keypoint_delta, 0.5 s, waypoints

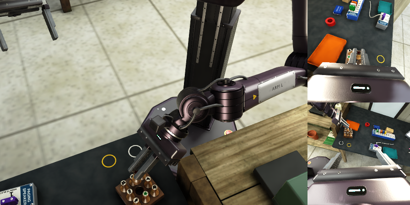R -297 470 575, 36 63 -69, -77 -23 -60, 110. L -43 664 330, -61 65 -45, -59 0 80, 13. Camera 1599, 0 78 63, 100 0 0

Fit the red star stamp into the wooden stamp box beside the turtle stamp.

R500500500499500501500500501 L505537494509501489494500510
